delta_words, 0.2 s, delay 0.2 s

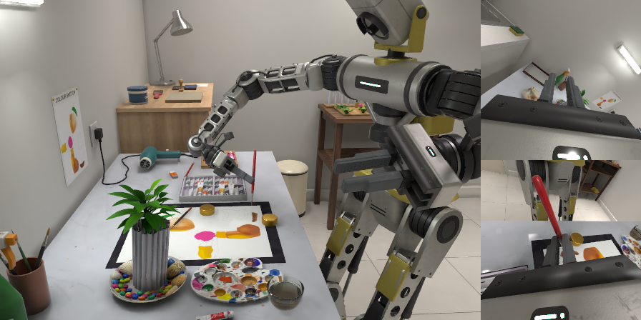R 30 469 1129, 83 44 -34, -10 -48 -87, 8. L 140 186 462, -99 10 -13, -16 -47 87, 22. Base. Camera 572, 0 34 94, 100 0 0

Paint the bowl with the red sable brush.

R left 11 up 23 near 57 tipaway 5 cw 7 tipleft 3 close 8 L right 0 B500500500
